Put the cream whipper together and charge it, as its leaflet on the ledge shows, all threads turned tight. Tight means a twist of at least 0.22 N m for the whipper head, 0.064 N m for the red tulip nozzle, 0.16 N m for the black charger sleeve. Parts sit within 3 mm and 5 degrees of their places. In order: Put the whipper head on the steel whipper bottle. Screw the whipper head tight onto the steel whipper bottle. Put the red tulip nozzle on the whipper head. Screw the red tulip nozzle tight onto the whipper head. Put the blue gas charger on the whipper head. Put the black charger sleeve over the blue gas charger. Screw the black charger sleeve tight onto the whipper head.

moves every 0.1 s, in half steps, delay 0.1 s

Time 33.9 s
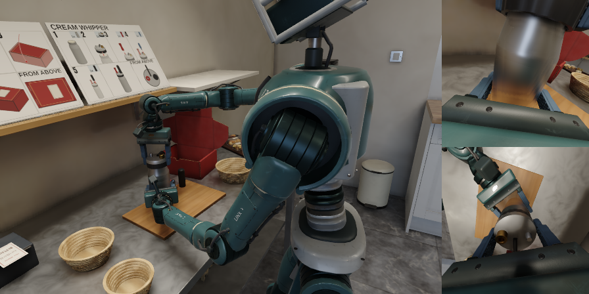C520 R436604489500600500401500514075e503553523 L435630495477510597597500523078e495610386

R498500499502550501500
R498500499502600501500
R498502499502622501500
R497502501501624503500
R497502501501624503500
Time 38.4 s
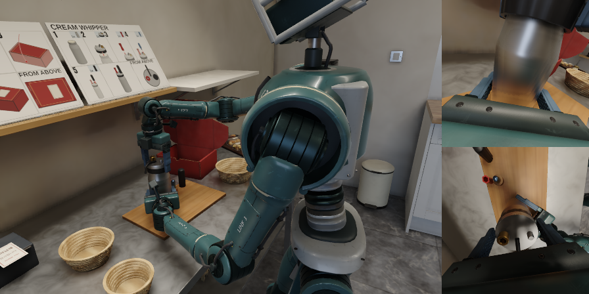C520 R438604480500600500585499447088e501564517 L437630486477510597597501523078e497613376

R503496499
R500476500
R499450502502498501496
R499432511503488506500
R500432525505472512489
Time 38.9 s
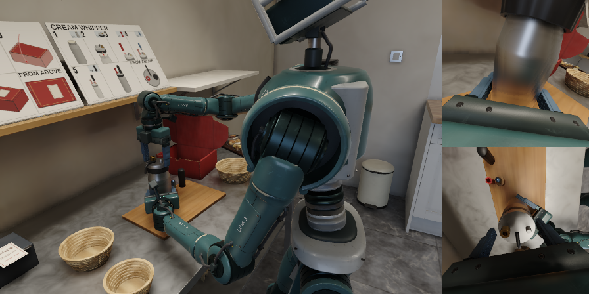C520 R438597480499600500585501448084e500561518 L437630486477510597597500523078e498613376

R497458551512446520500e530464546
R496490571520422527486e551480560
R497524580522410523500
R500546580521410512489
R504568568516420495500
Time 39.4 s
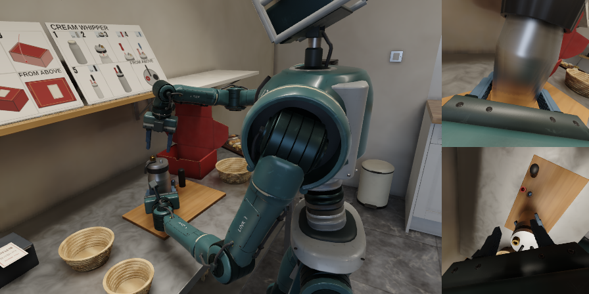C520 R437593496478597507597521508057e510556529 L437630486477510597597500523078e498613376

R506584556510432482494
R509594546503442474500
R510592540497450471497
R509578530496460475500
R506558522496470482500
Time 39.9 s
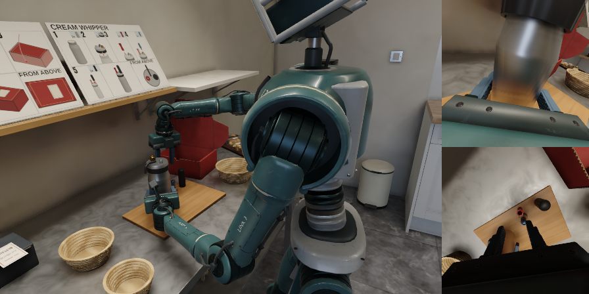C520 R439616510494600502580504560044e515561532 L437630486477510597597500523078e498613376

R505530512499484490500
R503510504
R500500500500500500500
hold
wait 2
R501518498
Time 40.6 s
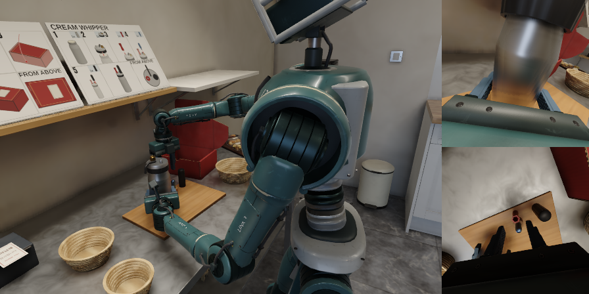C520 R439622512500600500574500568044e512563529 L437630486477510597597500523078e498613376

R501536498500500500497
R501548498
R500548500500500500495
R501548498
R501546498500500500497
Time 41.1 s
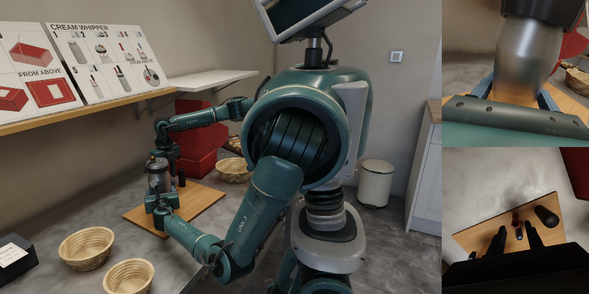C520 R439631512500600500574500568039e512566527 L437630486477510597597500523078e498613376

R502544501
R500540500
R500524500
R500508500
hold
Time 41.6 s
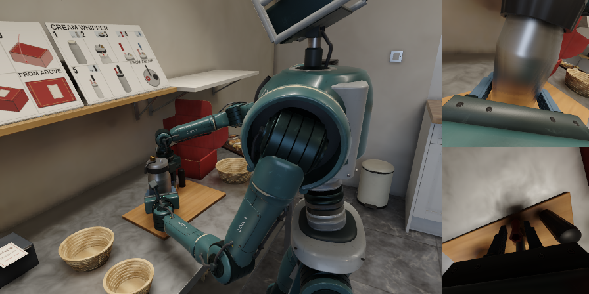C520 R439642512501600500574500568036e511571525 L437630486477510597597500523078e498613376

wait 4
R501498498
hold
hold
hold
R502500501500500500477
hold
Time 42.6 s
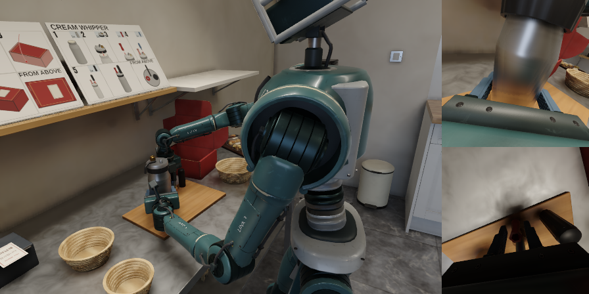C520 R440642512500600500574500568035e512571525 L437630486477510597597500523078e498613376

hold
hold
hold
hold
R500484500500500500492
R500460500
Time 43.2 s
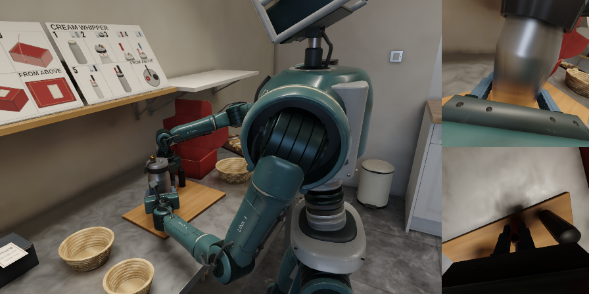C520 R440642512500600500574500568020e512571525 L437630486477510597597500523078e498613376

R498430499
R499406497500498500500
R500398496500476500500
R502404488500442500500
R502418483500414500500
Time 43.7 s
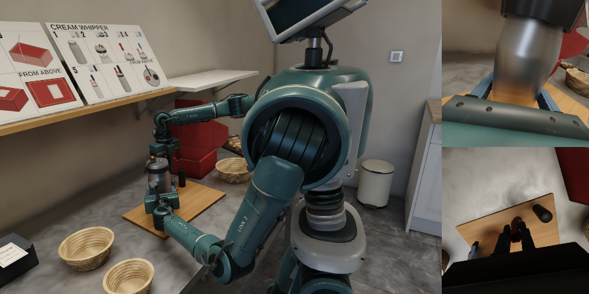C520 R440620511500600500564500576020e513563529 L437630486477510597597500523078e498613376

R503432479500400500500
R502442476499396497500
R501444478499394497500
R502444476498394499500
R502446476500394500500
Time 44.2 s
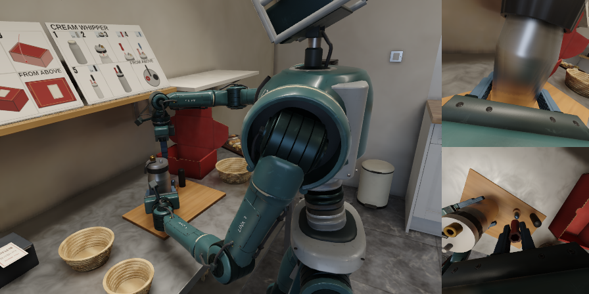C520 R440603505500600500478500597020e511554530 L437630486477510597597500523078e498613376

R502450476500394500500
R502452476500394500500
R503456474498396499500
R504460472498394499500
R503466470500394500500
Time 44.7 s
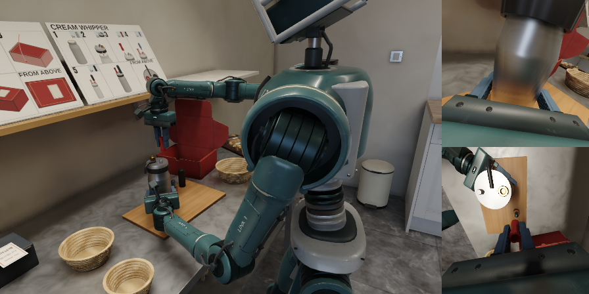C520 R441590499500600500407500536020e509547530 L437630486477510597597500523078e498613376

R501470469500394500500
R502476467500394500500
R503480465498394499500
R504486463498396499500
R505492462500396500500
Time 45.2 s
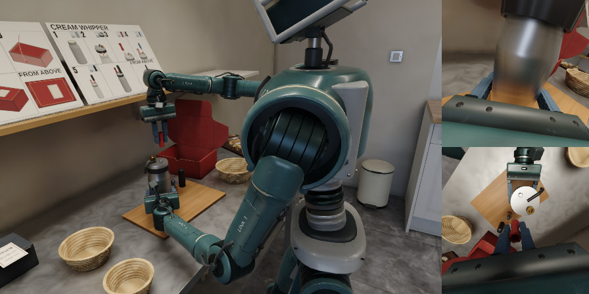C520 R441583490500600500418500443020e506544527 L437630486477510597597500523078e498613376

R503496461500394500500
R504498459500394500500
R503498461500396500500
R503500461500398500500
R502508467500416500500
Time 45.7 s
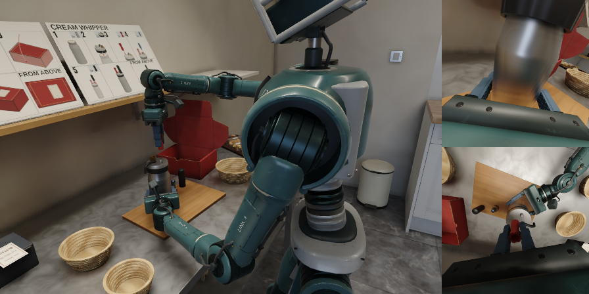C520 R442582480500600500500500400020e502543524 L437630486477510597597500523078e498613376

R503524479500444500500
R501526489500470500500
R502514496
R501502498500498500500
hold
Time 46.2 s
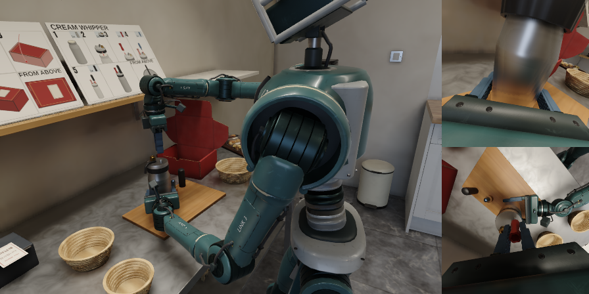C520 R442587475500600500536500407020e500544522 L437630486477510597597500523078e498613376

hold
hold
R500510500
R497518501
R497522501
R500518500
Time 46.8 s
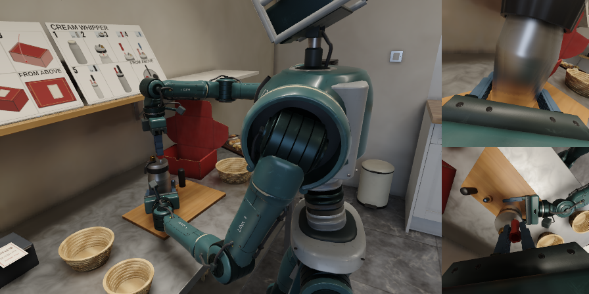C520 R442589476500600500536500407020e500545522 L437630486477510597597500523078e498613376

R500518500
R500518500
hold
hold
hold
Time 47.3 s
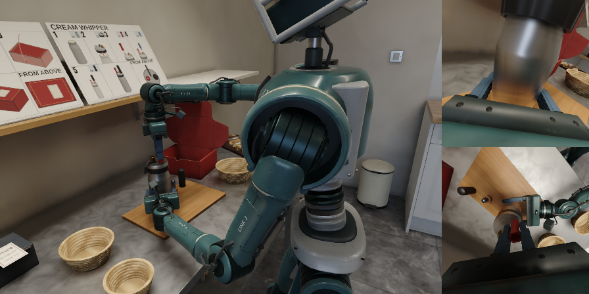C520 R442592476500600500536500407020e501547522 L437630486477510597597500523078e498613376

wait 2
R500506500500548500500
R500506500500596500500
R500506500500618500500
R500506500500620500500
R500504500500620500500
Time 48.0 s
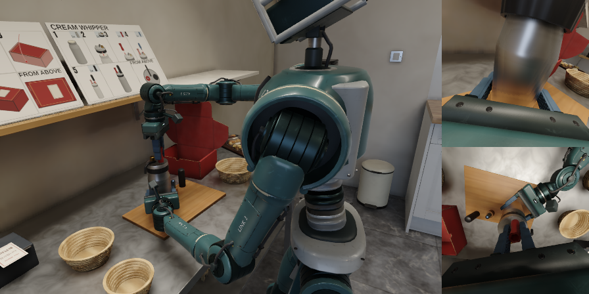C520 R442592476500600500471500404020e500548521 L437630486477510597597500523078e498613376

R500504500499620502500
R501504498499620502500
R503504499500620500500
R501504498500620500500
R501504498500620500500
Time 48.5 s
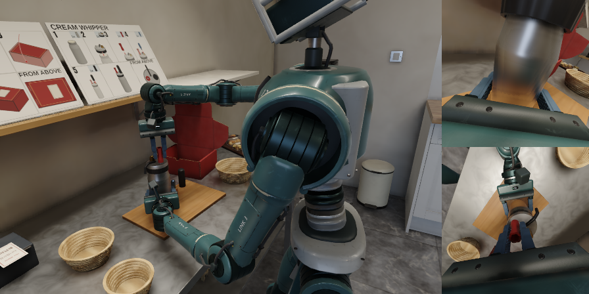C520 R442592476500600500402500482020e501549521 L437630486477510597597500523078e498613376

R501504498499620502500
R501504498499620502500
R500504500500620500500
R501504498500620500500
R501502498500620500500
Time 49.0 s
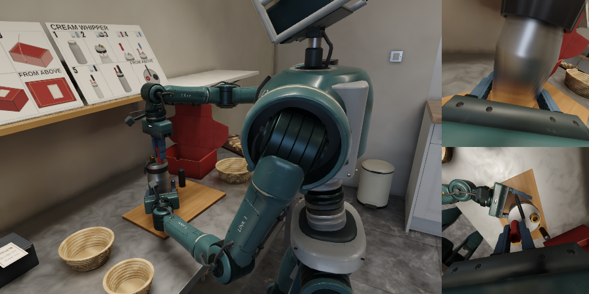C520 R442592476500600500438500578020e501551521 L437630486477510597597500523078e497613376

R501502498500622500500
R499502497500620500500
R499502497500620500500e501490503
R499502497499620502500
R498502499499620502500
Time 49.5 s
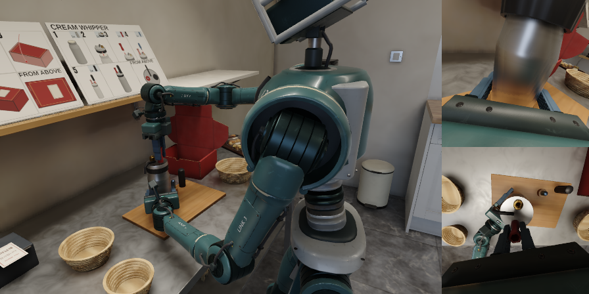C520 R442593476500600500541500591020e501552521 L437630486477510597597500523078e497613376

R498502499500620500500
R498502499500620500500
R498500499500620500500 L500498500500500500500
R498500499499620502500
R498500499499620502500
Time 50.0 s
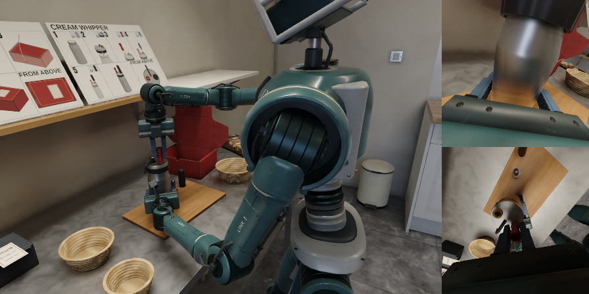C520 R442593476500600500600500505020e500553520 L437630486477511597597500523078e497613375

R501500498500610500500
R501500498500570500500
R501500498500526500500
hold
L500498500
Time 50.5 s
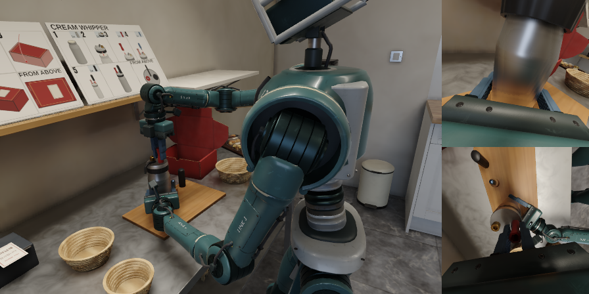C520 R442593476500600500583500444020e500555520 L437630486477510597597500523078e497613375

R500500500498500499512
hold
hold
hold
R500500500500492500500
R502500501500452500500
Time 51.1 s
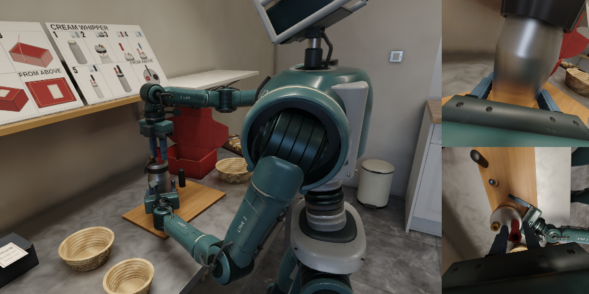C520 R442593476500600500583500444032e500555520 L437630486477511597597500523078e497613375

R502498501500406500500
R502498501500384500500
R500498500500380500500
R500500500500378500500
R500500500500378500500
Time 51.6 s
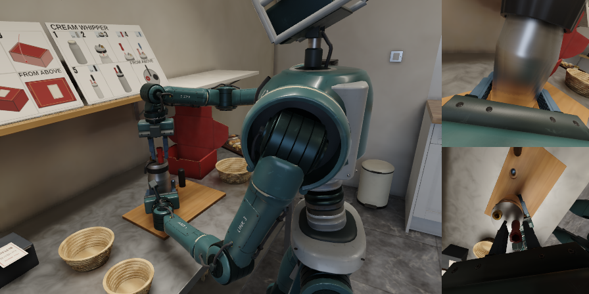C520 R442593476500600500598500519032e500553520 L437630486477511597597500523078e497613375

R501500498500378500500
R501498498498378499500
R500498500498380499500
R500500500500380500500
R500500500500378500500
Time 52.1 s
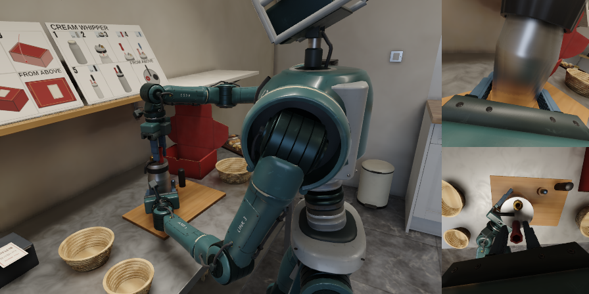C520 R442593476500600500526500597032e500550521 L437630486477511597597500523078e497613375

R500498500500378500500
R500498500498378499500
R503500499498378499500
R502500501500378500500
R500500500500380500500
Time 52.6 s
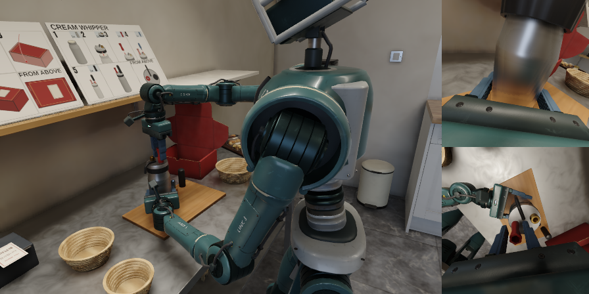C520 R442593476500600500425500566032e501549521 L437630486477511597597500523078e497613375

R500500500500380500500
R500500500500378500500
R500498500498378499500
R501498498498380499500
R501500498500380500500
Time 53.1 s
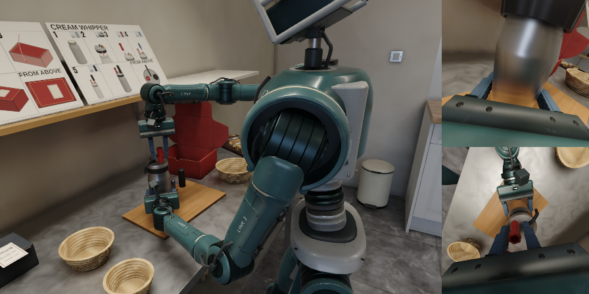C520 R442592476500600500408500461032e501547522 L437630486477511597597500523078e497613375

R500500500500378500500
R500498500500378500500
R502498501500380500500
R502500501500380500500
R500500500500388500481
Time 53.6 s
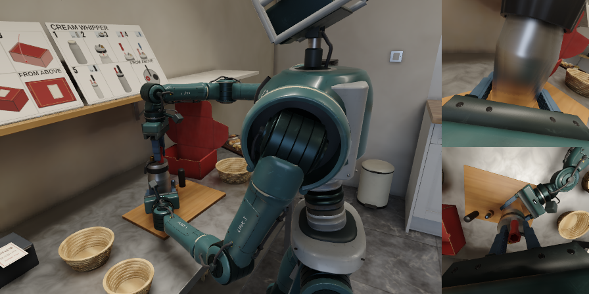C520 R442592476500600500493500400032e501546522 L437630486477511597597500523078e497613375

R501500498500428500500
R501500498500472500500
hold
R500500500500508500500
R500500500500550500500
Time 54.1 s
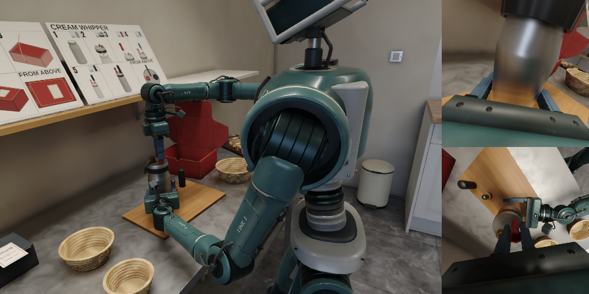C520 R442592476500600500546500411019e501546522 L437630486477510597597500523078e497613375

R500500500500594500500
R501500498500616500500
R501500498500620500500
R501500498500622500500
R500500500500622500500
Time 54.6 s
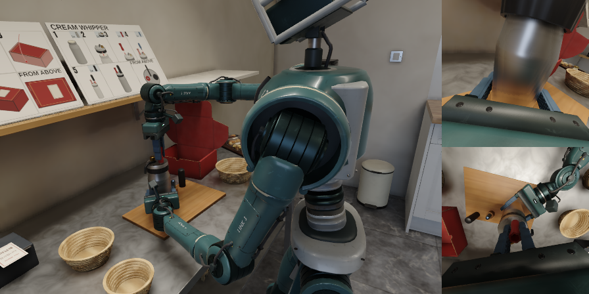C520 R442592476500600500469500405019e501546522 L437630486477510597597500523078e497613375

R500500500500622500500
R501500498500622500500
R501500498501622503500
R501500498501622503500
R500500500500622500500
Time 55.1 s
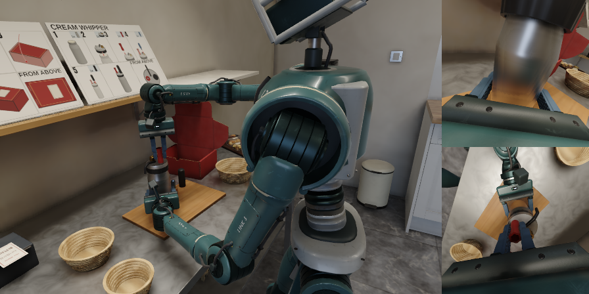C520 R442593476500600500401500486019e501548522 L437630486477510597597500523078e497613375

R500500500500622500500
R500500500500622500500
R501500498502620501500
R501500498500620500500
R501500498499622502500
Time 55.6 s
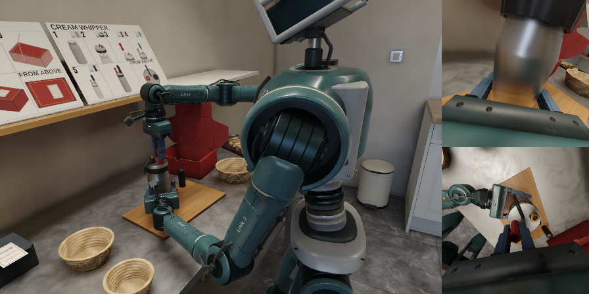C520 R442593476500600500444500583019e501549521 L437630486477511597597500523078e497613375

R500500500499622502500
R498500499500622500500
R498500499500622500500
R500500500500622500500
R500500500500622500500
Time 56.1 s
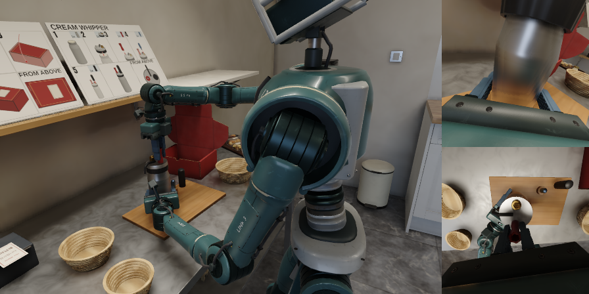C520 R442593476500600500550500587019e501551521 L437630486477511597597499523078e497613375

R500500500500620500500
R501500498502622501500
R501500498502622501500
R500500500500622500500
R500500500499612502500
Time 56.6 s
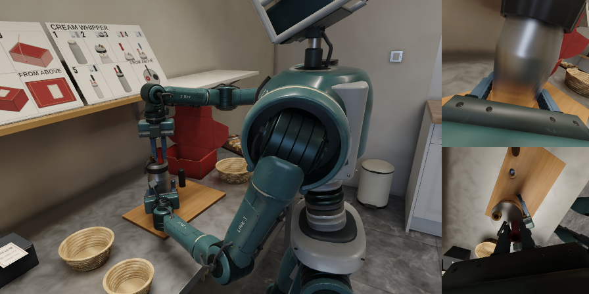C520 R442593476500600500600500493019e500553520 L437630486477511597597500523078e497613375

R500498500500572500500
R500498500500528500500
hold
hold
R500498500500500500512
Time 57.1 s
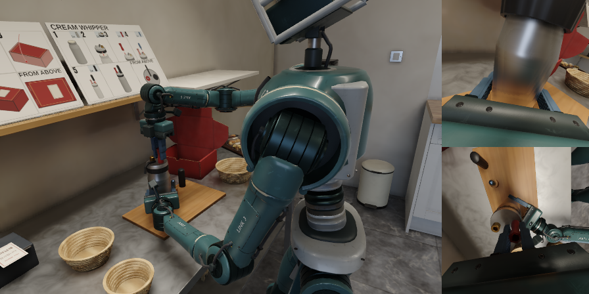C520 R442593476500600500582500442019e500554520 L437630486477511597597500523078e497613375

hold
hold
R501500498
R501500498500490500500
R500500500500450500500
